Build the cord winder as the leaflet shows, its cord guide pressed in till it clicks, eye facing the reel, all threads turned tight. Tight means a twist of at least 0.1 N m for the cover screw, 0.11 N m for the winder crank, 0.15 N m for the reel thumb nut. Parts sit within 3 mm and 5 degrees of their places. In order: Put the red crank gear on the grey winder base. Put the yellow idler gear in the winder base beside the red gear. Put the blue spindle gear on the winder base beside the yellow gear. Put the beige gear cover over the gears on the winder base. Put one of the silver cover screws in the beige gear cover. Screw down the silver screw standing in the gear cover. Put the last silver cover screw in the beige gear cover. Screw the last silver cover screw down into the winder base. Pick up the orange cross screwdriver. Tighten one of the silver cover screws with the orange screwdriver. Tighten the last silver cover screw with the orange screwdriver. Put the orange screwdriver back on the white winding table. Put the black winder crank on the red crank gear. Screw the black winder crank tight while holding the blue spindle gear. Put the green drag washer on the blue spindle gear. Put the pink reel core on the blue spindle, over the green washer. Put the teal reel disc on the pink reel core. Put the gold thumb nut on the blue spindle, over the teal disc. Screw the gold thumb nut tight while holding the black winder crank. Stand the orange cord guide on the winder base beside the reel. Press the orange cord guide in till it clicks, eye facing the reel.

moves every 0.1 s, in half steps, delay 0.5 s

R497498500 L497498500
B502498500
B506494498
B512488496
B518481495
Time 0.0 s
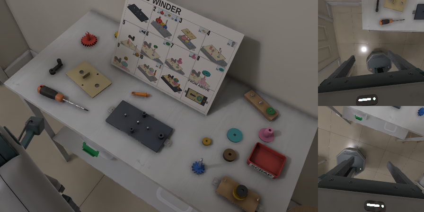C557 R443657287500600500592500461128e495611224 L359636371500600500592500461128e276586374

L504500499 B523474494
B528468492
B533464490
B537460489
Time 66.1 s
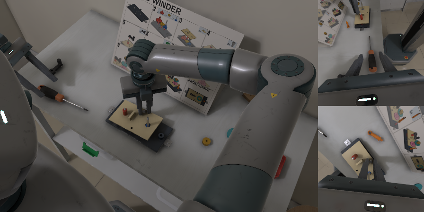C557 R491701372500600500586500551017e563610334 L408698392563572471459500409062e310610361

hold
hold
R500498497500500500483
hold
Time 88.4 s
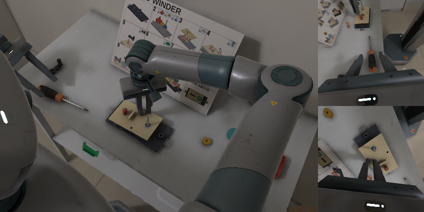C557 R490701372500600500412500453017e564616333 L408698392563572471459500409062e310610361

R500498497500348500500e492486506
R500498497499348498500
R502498499499348498500
R502498499500348500500
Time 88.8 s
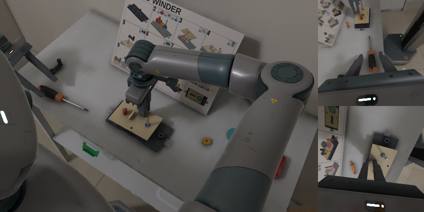C557 R491701372500600500475500403017e564614333 L408698392563572471459500409062e310610361

R502498499500348500500
R500498497500348500500
R500500497500348500500
R500500497500348500500e493486505
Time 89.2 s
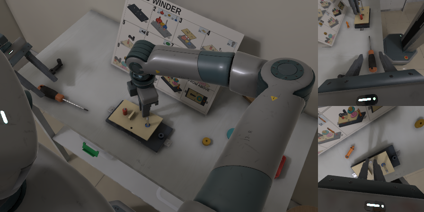C557 R490701372500600500554500416017e563612334 L408698392563572471459500409062e310610361

R500500497500348500500
R500498497500348500500
R500498497500372500500
R499498498500416500500
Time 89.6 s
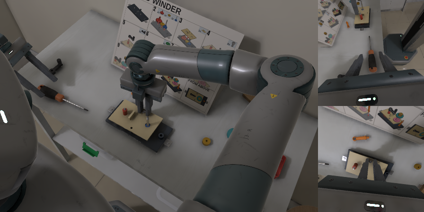C557 R491701372500600500598500482017e563610334 L408698392563572471459500409062e310610361

hold
hold
R500498497
hold
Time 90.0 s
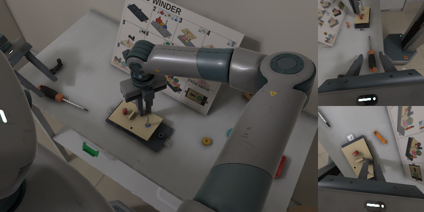C557 R491702372500600500580500560017e563608334 L408698392563572471459500409062e310610361

hold
R500498497500500500483
hold
hold
